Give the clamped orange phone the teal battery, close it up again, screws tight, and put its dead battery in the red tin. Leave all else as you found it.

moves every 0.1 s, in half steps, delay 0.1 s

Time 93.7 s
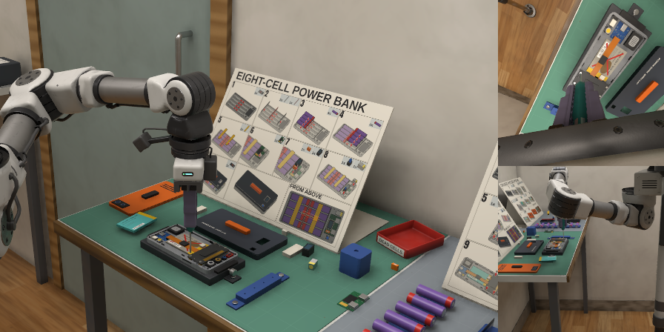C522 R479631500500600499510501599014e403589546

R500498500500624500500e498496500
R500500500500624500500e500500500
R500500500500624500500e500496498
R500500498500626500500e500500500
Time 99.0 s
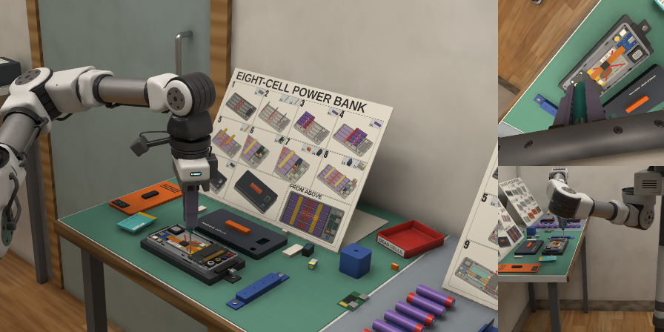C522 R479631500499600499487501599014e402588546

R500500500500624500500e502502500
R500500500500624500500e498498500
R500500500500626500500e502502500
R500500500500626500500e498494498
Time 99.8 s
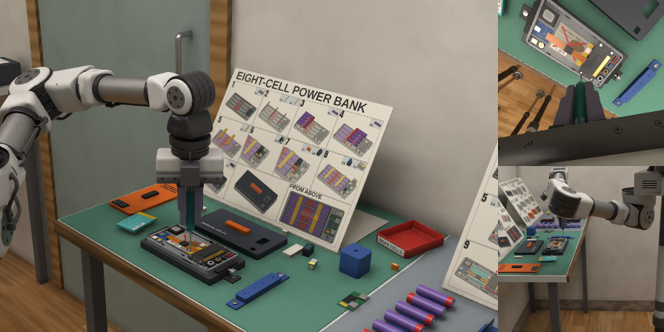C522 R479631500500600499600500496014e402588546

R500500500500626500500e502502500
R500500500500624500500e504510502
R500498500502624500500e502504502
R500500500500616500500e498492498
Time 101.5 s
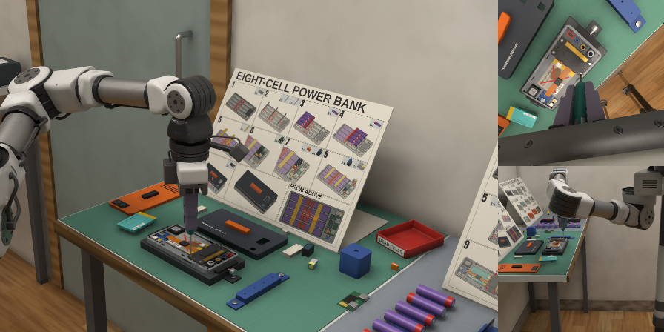C522 R479632500499600500523500403014e402587545

R500504500500382500500e487460485
R500504500500378500500e492476492
R500502500500378500500e498498500
R500502500500378500500e498494498
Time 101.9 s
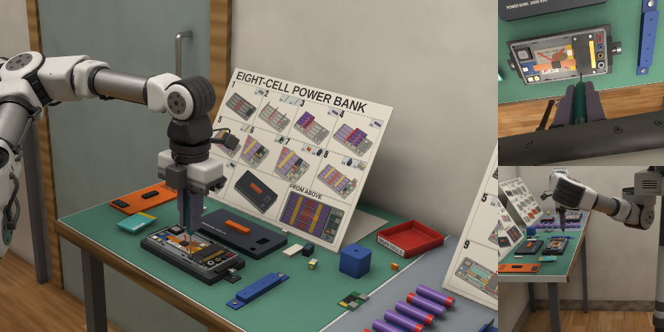C522 R479633499499600500584500446014e400580543

R500502500500380500500e500502500
R500502500500380500500e498498500
R500502500500380500500e500504502
R500502500500380500500e500504502
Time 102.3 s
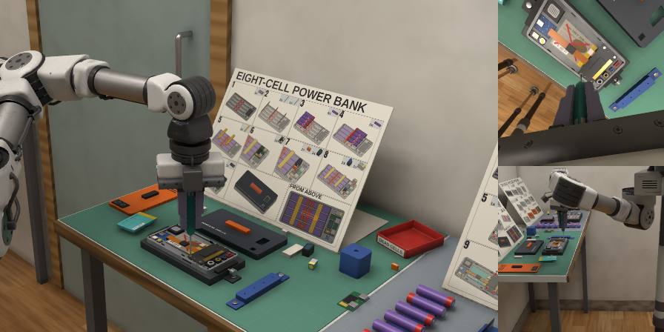C522 R479633499499600500596501528014e400580543

R500502500500380500500e498498500
R500502500500380500500e500502502
R500502500500380500500e496496500
R500502500500380500500e498504502
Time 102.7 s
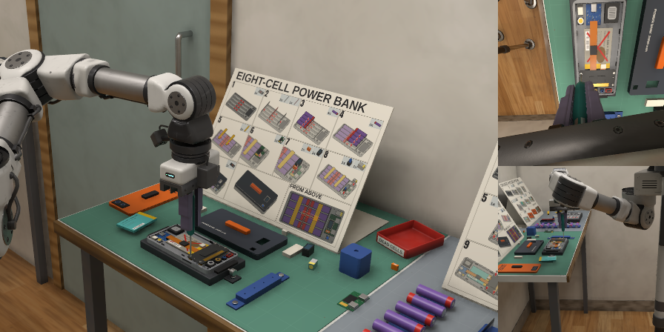C522 R479632500499600500544500590014e400579543

R500502500500380500500e498504502
R500502500500380500500e498502502
R500502500500380500500e500502502
R498502500500380500500e500504502
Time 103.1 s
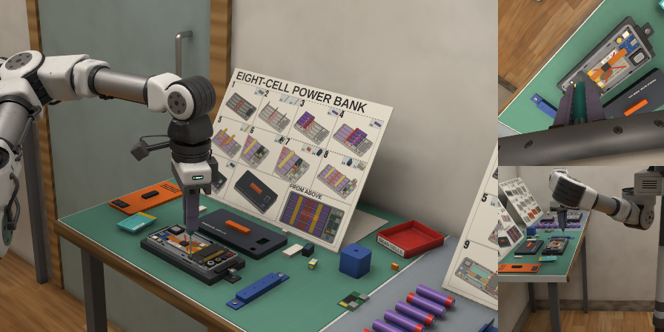C522 R479632500500600500462500593014e400580543

R500502500500380500500e500508504
R500502500498380500500e498496498
R500502500500380500500e498494498
R500502498500378500500e500500500
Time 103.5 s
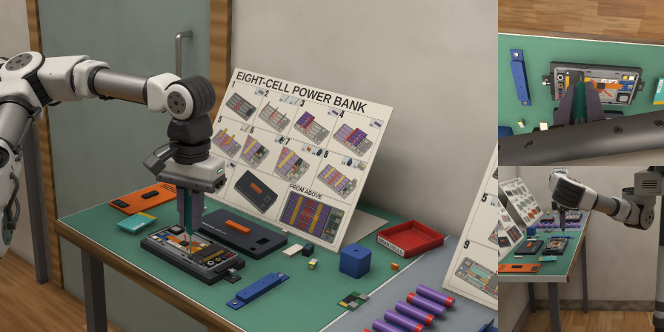C522 R479632500500600499406500534014e399580543

R500502498500380500500e500498500
R500502500498390500500
R500498500498436500500
R500494500500494500500
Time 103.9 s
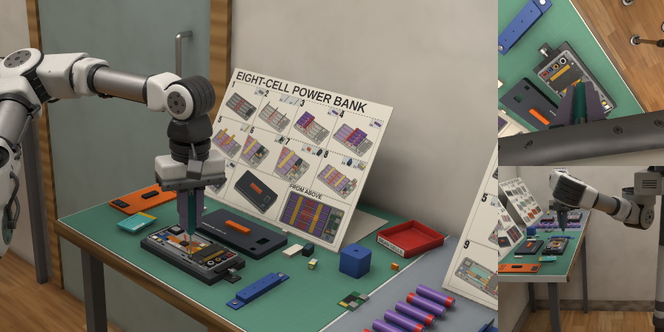C522 R479632500500600500411500454014e399577542

R500492498500556500500e514530511
R500492500500598500500
R500496500500620500500e515546517
R500496500500624500500
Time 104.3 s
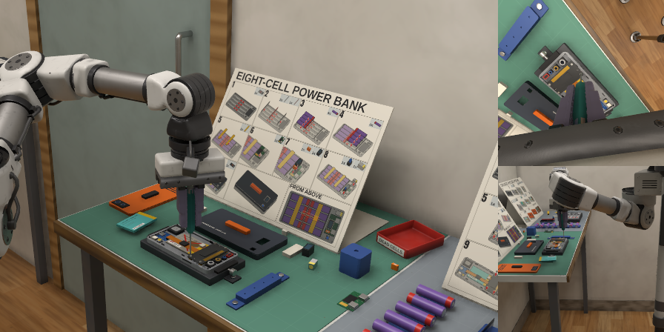C522 R479631499500600499402500478014e400581544

R500498500500626500500
R502500500500626500500e510522506
R500500500500624500500e504508502
R500498500502624500500e500492498
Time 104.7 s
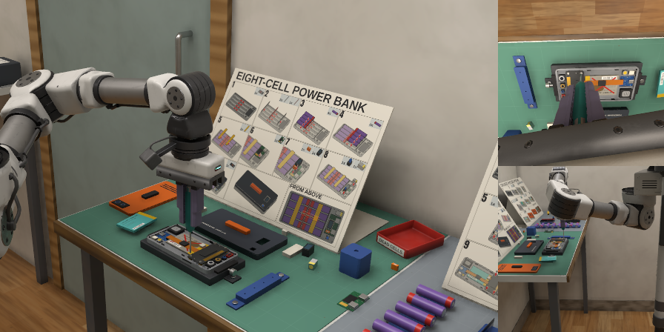C522 R479631500499600499421500561014e403589546

R500500500500624500500e498498500
R500500500500624500500e500500500
R500500500500624500500e498498500
R500498500500626500500e500504502
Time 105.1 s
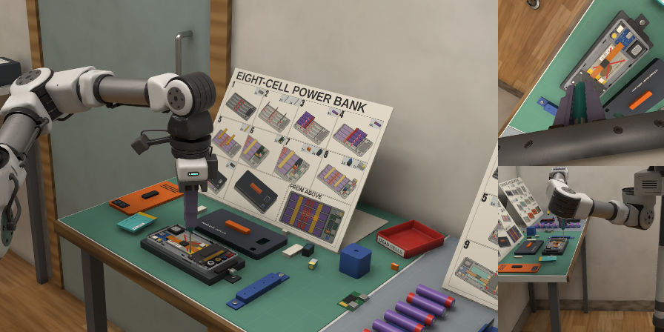C522 R479631500499600499495501600014e403589546

R500500500500624500500e498494498
R500500500500624500500e500500500
R500498500500624500500e500498500
R500498500500626500500e500496498
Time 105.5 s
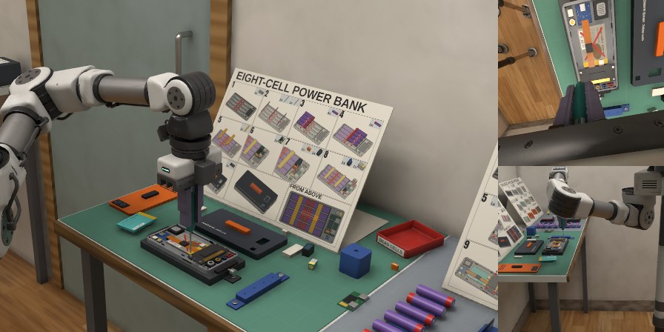C522 R479631500499600500573501568014e403588546

R500500500500626500500e500502500
R500500500500624500500e498496498
R500500500500624500500e502502500
R500498500500624500500e498496500
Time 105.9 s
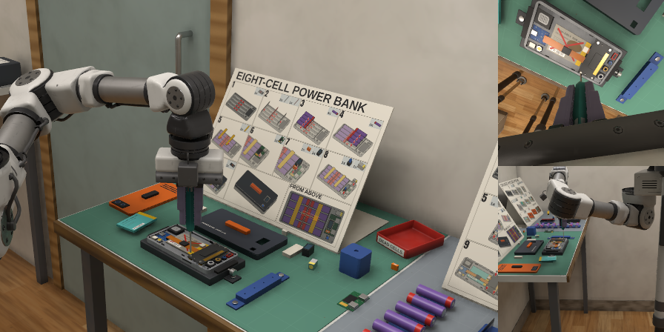C522 R479631499500600499599500487014e403588546

R500498500500626500500e502500500
R500500500502618500500e500494498
R500500500500576500500
R500500500500532500500
